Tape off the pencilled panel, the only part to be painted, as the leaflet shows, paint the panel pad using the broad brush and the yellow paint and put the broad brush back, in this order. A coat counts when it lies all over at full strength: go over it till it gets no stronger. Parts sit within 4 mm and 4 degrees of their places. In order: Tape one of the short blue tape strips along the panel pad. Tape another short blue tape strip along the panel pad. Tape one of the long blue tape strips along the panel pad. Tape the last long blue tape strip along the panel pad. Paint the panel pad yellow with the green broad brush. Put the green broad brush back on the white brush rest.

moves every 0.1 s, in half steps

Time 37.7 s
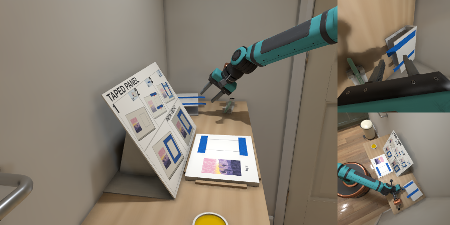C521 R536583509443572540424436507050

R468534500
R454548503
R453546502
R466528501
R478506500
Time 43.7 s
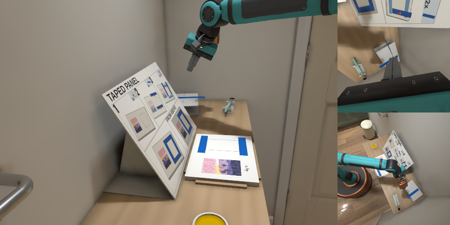C521 R518547486463584540411456512000

R558490353498506499500
R545498347498506499500
R527508347
R509518347498504499500
R492528352498504499500
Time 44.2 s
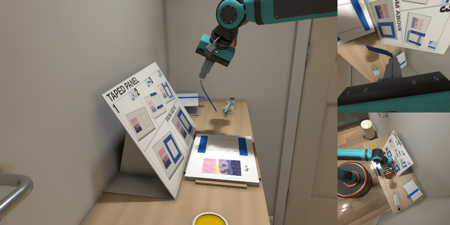C521 R525548454465584541412456515000

R477536359498506499500
R464542372
R455548385500504500500
R454552404499504502500
R459552422
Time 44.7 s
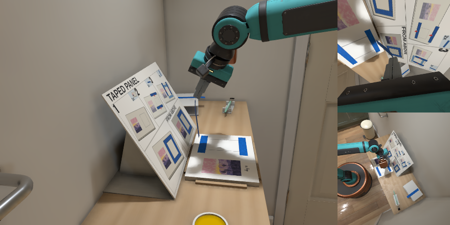C521 R517558430467584543412456519000

R469546445
R481536460
R502524475
R524514482500500500500
R543508486
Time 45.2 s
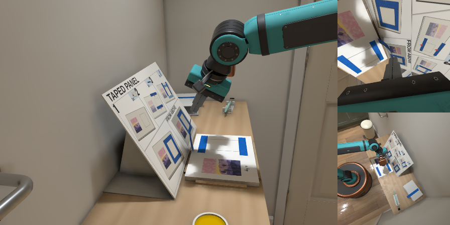C521 R516565423467584543412456519000

R552506487
R558508486
R561512485
R561518485
R557526488
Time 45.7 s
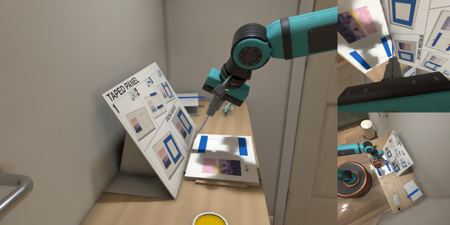C521 R528568420467584543412456519000

R548530489
R540528491
R526520494
hold
hold
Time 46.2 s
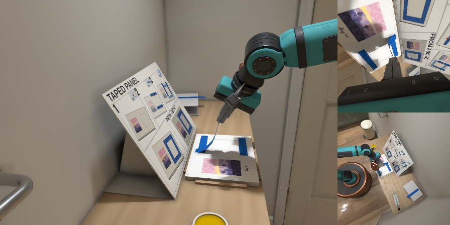C521 R534572418467584543412456519000

hold
hold
R515498496
R529500493
R532502492
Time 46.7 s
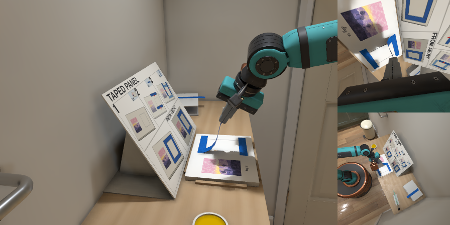C521 R535573418467584543412456519000

R522504496
R512512496
R512520496
R519532493
R526540494
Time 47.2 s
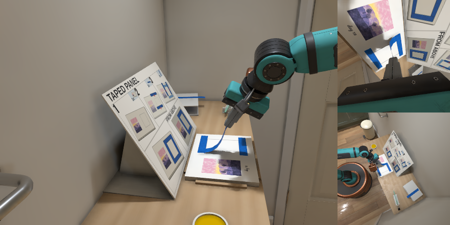C521 R540577417467584543412456519000

R533548491
R537550491
R537550491
R536550490
R532550492
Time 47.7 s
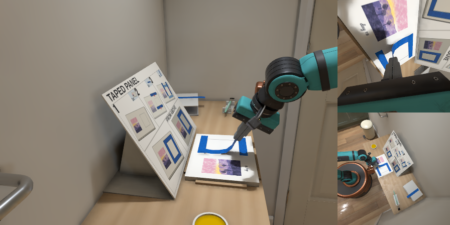C521 R547588416467584543412456519000

R527550492
R518534495
hold
hold
hold
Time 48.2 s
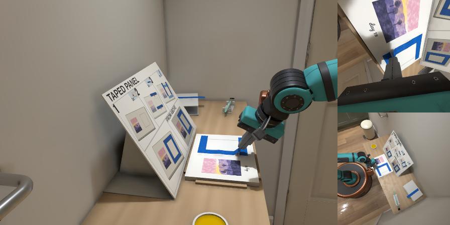C521 R550593415467584543412456519000

hold
R501498498500500500516
hold
hold
hold
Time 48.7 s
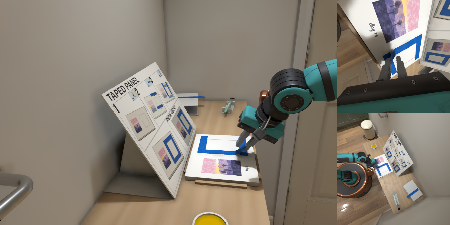C521 R550593415467584543412456519016

R509498497
R521498495
R534498492
R547498488
R543492493
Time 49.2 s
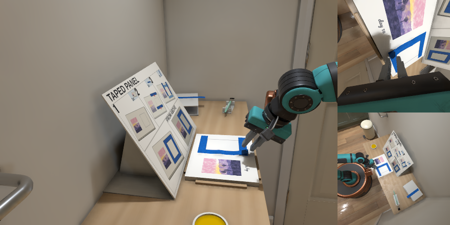C521 R555593414467584543412456519016

R526482501
R488482511500500500484
R438492521
R398510525
R378528526
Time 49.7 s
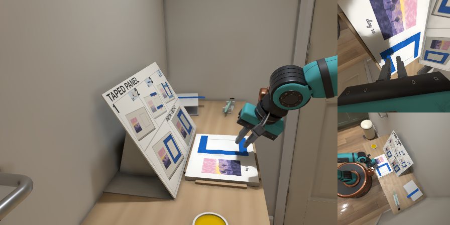C521 R547592417467584543412456520016

R391534523
R419532516
R438520513
R436510512
R424504516
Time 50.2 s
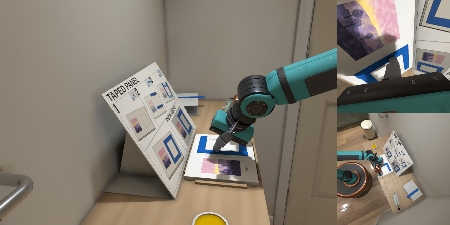C521 R530597421467584543412456520000

R414502519
R428498517
R452492511
R491490503
R538488490
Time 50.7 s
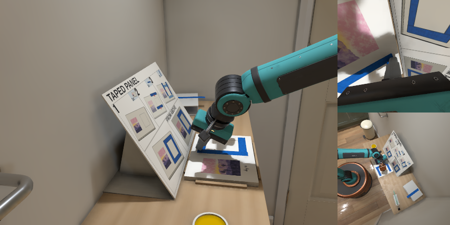C521 R519597423468584543412456520000

R569492484
R574504483
R573510484
R576510484
R586504481
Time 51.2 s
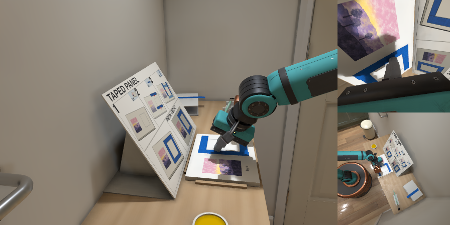C521 R532597420467584543413455519000

R597502478
R597502478
R589502478
R569502484
R541502489
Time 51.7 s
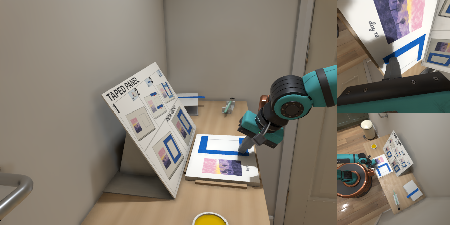C521 R551597416466584543413455519000

hold
hold
hold
hold
R503482499
R503460507
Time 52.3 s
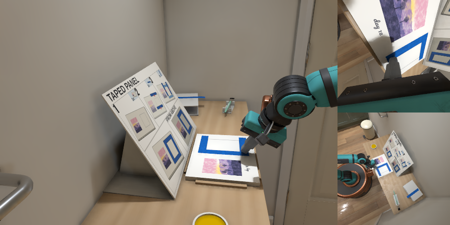C521 R552597416467584543413455519000

R500434524
R495424550502500501500
R488434589504500505500
R485452622506500506510
R484470649507500507508
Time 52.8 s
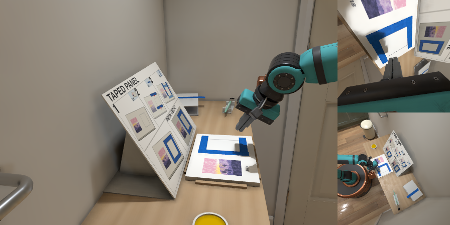C521 R550584431465583544413453518009

R483478660509500508528
R484480666509498511500
R484480666509498511534
R486480667510500510500
R484480666510500510500
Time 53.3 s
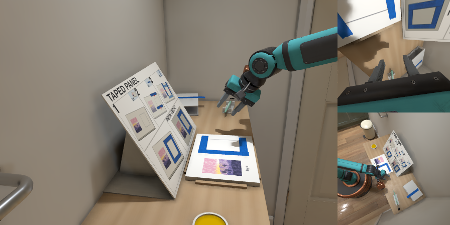C521 R547580465459578547416447515050

R483480667510500510500
R483480667510500510500
R483482667509500508500
R484480666510500510500
R483482665510500510500
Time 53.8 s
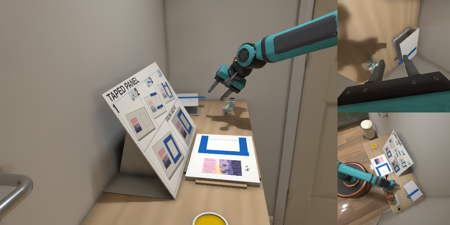C521 R543577500454573551420441511050

R484482663510500510500
R484484656509500508500
R485490640507500507500
R487506609507500507500
R488524579506500506500
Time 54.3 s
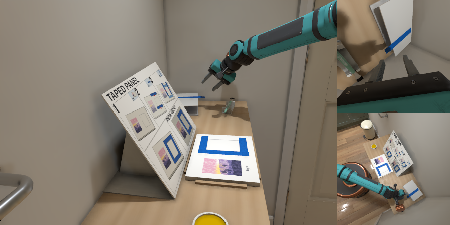C521 R540576529450568554423437508050

R490540547
R494544523
R497532508
hold
hold
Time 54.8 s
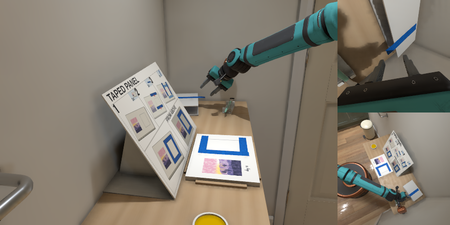C521 R539583534449566555424436507050

hold
hold
hold
hold
R498496496
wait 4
R483518500
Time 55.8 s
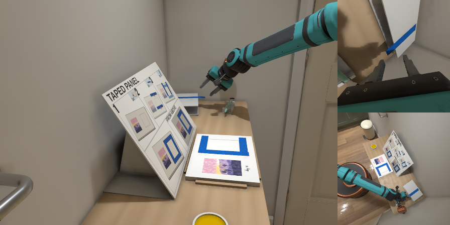C521 R539583534449566555424436507050

R467536502
R454550503
R454544503
R466526501
R478506500
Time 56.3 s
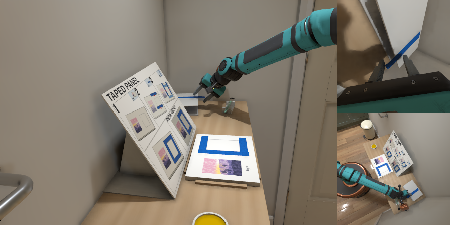C521 R531591535449566555424436507050

R489478498
R497458498
R507462497
R517478497500500500475
R525498495
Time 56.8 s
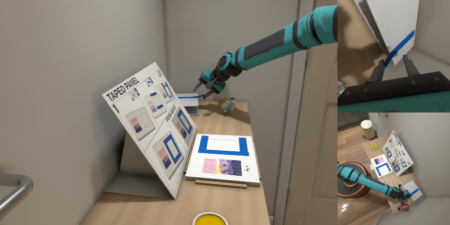C521 R531586534449566555424436507050

R527506496
R521506497
hold
hold
R499498497500500500475
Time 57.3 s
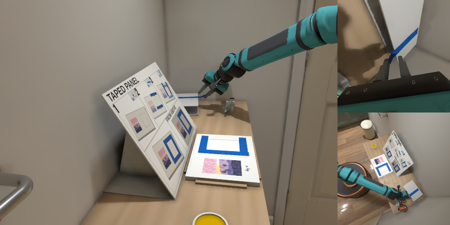C521 R534587534449566555424436507015

hold
hold
hold
hold
hold
R498494499
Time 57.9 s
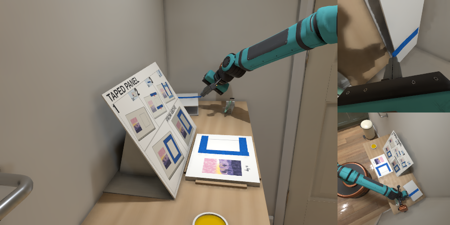C521 R534587534449566555424436507000

R491482499501500498500
R484466499499500497500
R476452500499500494500
R471442500500500493500
R463440501
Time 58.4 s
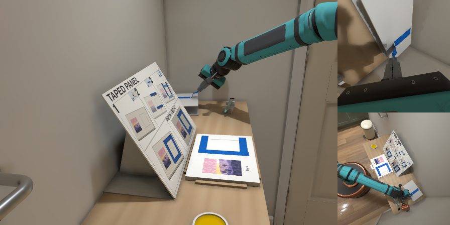C521 R530580535451568555422438507000

R453442502501500496500
R443446502501500496500
R436446502501500496500
R432448505501500496500
R430450503499500497500
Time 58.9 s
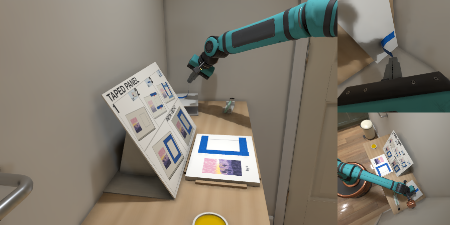C521 R518569536454570555419441507000

R433452506499500494500
R438452502500500493500
R450454502500500490500
R458454501499500487500
R468456500498500482500
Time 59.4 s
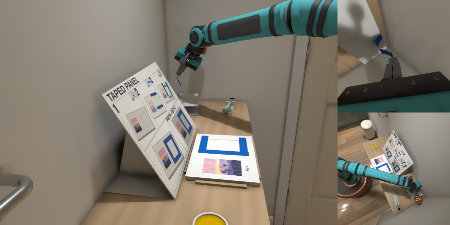C521 R506560537459573554416447508000

R474458502497500479500
R480458501498500482500
R486458500501500488500
R493470500
hold
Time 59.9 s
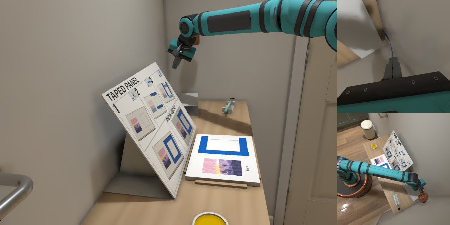C521 R503553537467578554411456508000

R501492498
R501496498
hold
hold
R504496493
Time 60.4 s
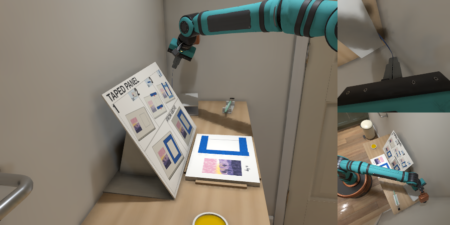C521 R503553537467577554411456508000

R508496484
R520496467
R529498450500502500500
R543498425498504499500
R554498402
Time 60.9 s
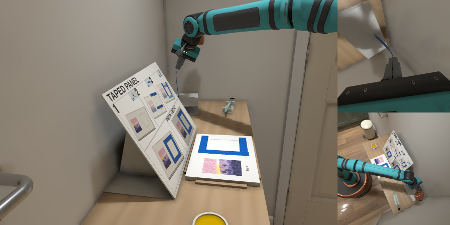C521 R508553528467578554411456509000

R566500381498504499500
R575500365500506500500
R574502355500506500500
R568502346500506500500
R553506343498506499500
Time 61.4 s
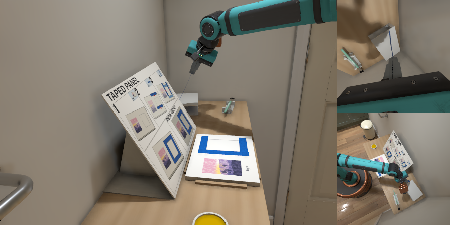C521 R522553499469577556411456513000

R538510340498508499500
R519514339498508499500
R502518340498506499500
R486522346498506499500
R475526358
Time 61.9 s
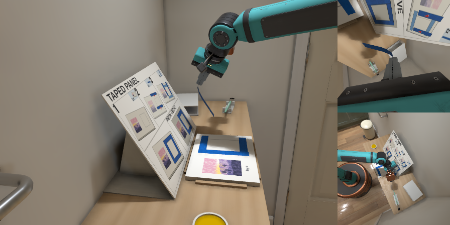C521 R524557467472577557412456517000

R474530378498504499500
R475532398
R481528424497504501500
R491526446
R508518467
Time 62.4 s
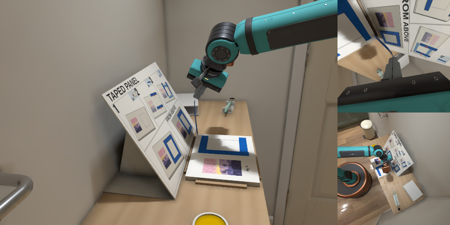C521 R520563449474578557412456520000

R527512477
R543506483
R553506485
R558508486
R561512485
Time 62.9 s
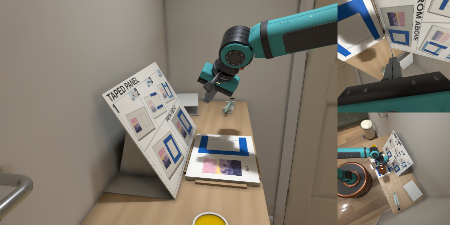C521 R529566445474578557413456520000

R561518485
R558526486
R548530489
R540528491
R526518494
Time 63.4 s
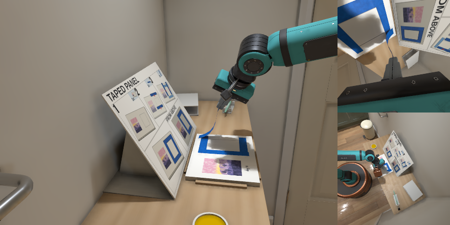C521 R539571443474578557412456520000

hold
hold
hold
R501498498
hold
R509498497
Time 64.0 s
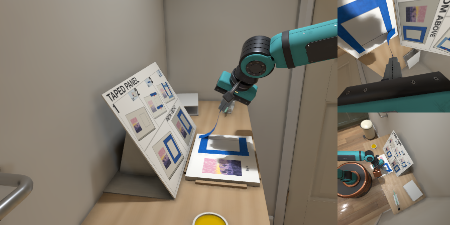C521 R540572443474578557412456520000

R525500495
R532502492
R528502495
R517508497
R511516498
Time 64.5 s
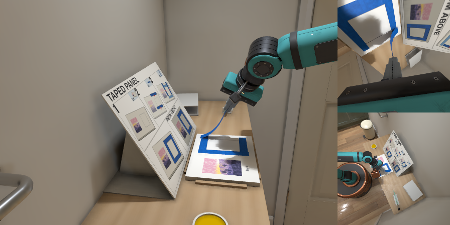C521 R544573442474578557412456520000

R515526496
R524536492
R532544492
R537550491
R537552491
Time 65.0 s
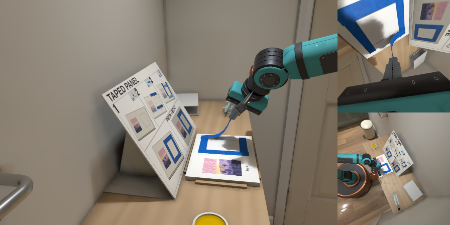C521 R549581441474578557412456520000

R536552490
R533552491
R530550491
R524542492
R515524496
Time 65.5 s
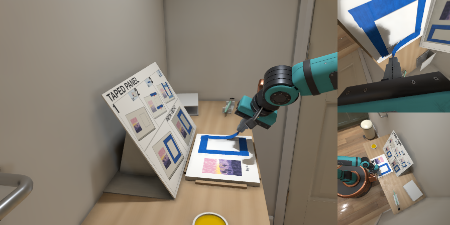C521 R555592439474578557412456520000

hold
hold
hold
hold
R501498498
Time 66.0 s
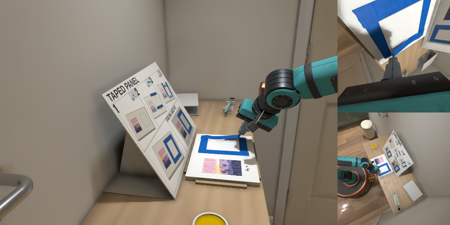C521 R556593439474578557412456520000

R501498498500500500516
hold
hold
hold
R507498497
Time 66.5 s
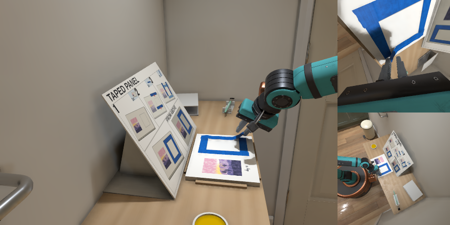C521 R556593439474578557412456520016

R521498495
R534498492
R548498489
R542492492
R524480500
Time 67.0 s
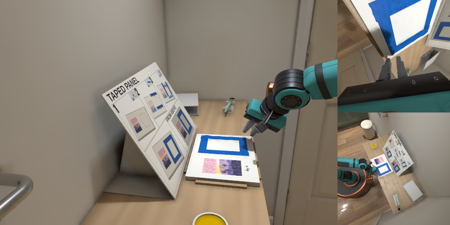C521 R562593438474578557413456520016

R482480509501500498484
R434490518
R397510524
R378528526500500500500
R391536523
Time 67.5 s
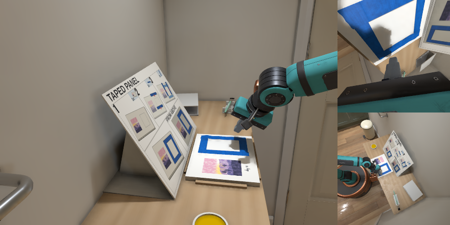C521 R550593442475578557412457520000

R421532517
R439524512
R438510513
R424504516
R412504520
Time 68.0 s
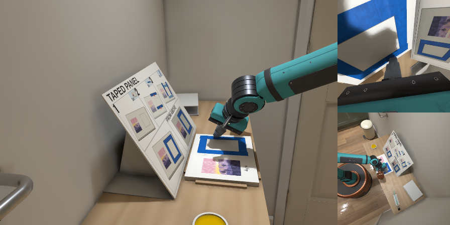C521 R534597445475578557412457520000

R424498516
R451492512
R492488502
R537486491
R567492483
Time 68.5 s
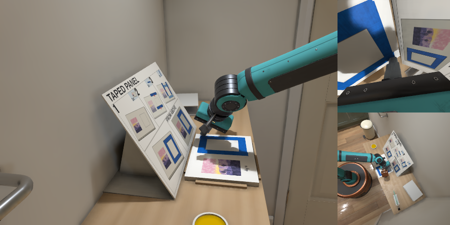C521 R526596447475578557412457520000

R574504483
R573514484
R576510484
R586502481
R598502477
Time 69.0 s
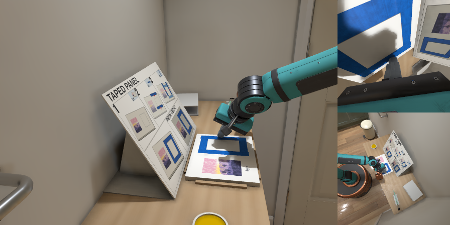C521 R541597443473577557413456520000

R597502478
R588502480
R568502485
R543504490
hold
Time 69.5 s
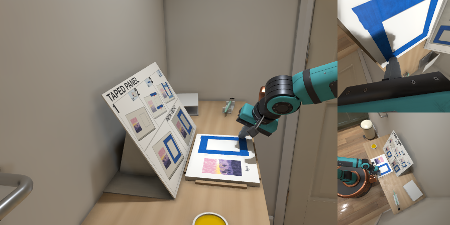C521 R557597440473577557413455519000

hold
hold
R504484498
R504462501
R504432508499502497500
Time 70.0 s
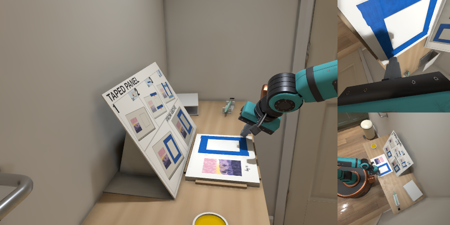C521 R558594440474578557412456520000

R503414521501502496500
R504422548503504492500
R506442577505506489510
R510468610506510485508
R513484634508512481520
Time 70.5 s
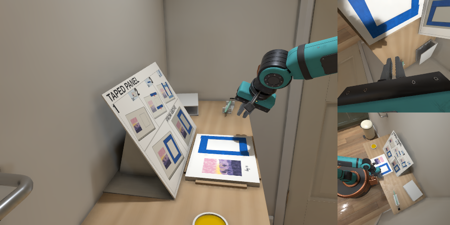C521 R559582453482578560410462523006

R516494651509514480500
R517498657510514478516
R518498659512514479500
R518498659512514479500
R518498659513514477500
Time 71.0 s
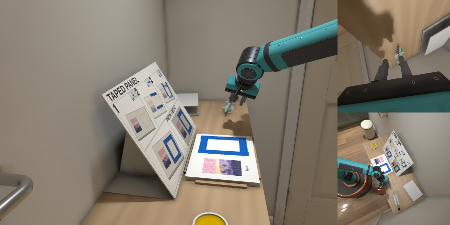C521 R562582486499576565408474529030

R516496658513514477500
R515498650512514479500
R512502639512514482500
R510518610510510485500
R504534580508508488500
